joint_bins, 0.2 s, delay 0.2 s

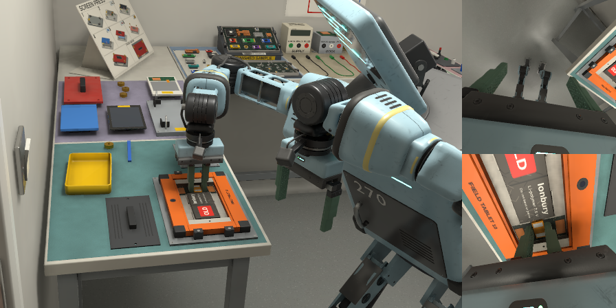R joints -41 100 78 128 95 -91 -19, 388 -363 27, 0 1 -100, 92 -38 0, 21. L joints 148 19 -87 100 -64 97 -97, 431 34 192, 0 0 -100, 0 -100 0, 110. Torso joints 333. Base. Camera 1082 621 713, -56 -70 -44, -80 59 8

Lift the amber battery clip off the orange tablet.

130 128 129 128 130 126 129 0 128 128 128 129 128 128 128 255 128 128 128 128
